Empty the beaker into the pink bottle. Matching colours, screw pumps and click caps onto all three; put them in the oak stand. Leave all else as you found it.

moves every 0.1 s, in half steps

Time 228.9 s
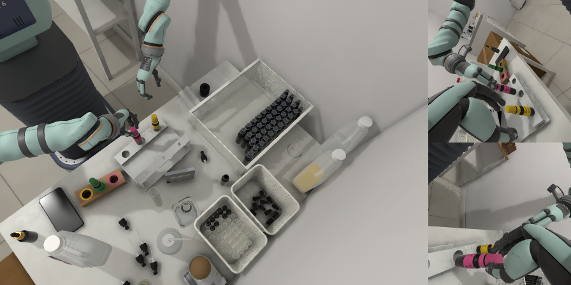C566 R458692343534594494518500598013t513525604i520550605m505551605e369649311 L472685377526595483550502586038t512486604i520435605m506435605e475616471

R457490426e462498468
R456492423e460500469
R456492423e462500474
R458492424
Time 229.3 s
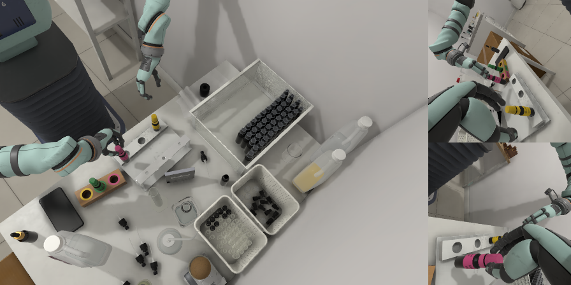C566 R450691328534594494518500598013t513525604i520550605m505551605e360649303 L472685377526595483550501586038t512486604i520435605m506435605e475616471

R459494428
R463500437
R475510459
R488520484
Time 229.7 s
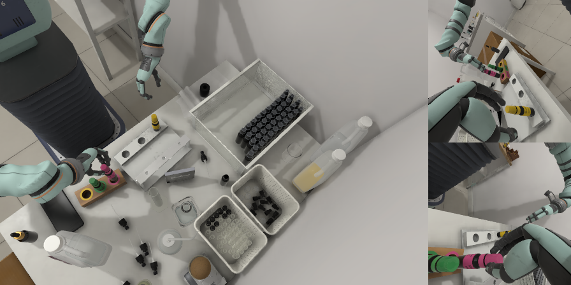C566 R442691312534594494517500598013t513525604i520550605m505551605e354649300 L472685377526595483550501586038t512486604i520435605m506435605e475616471

R496516499
Rt499507499
R499498501
hold
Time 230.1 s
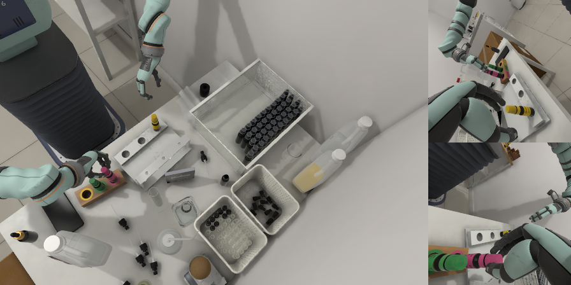C566 R442694312534594494518500598013t512525604i520550605m505551605e353651300 L472685377526595483550501586038t512486604i520435605m506435605e475616471

hold
hold
hold
R497502503499500504500
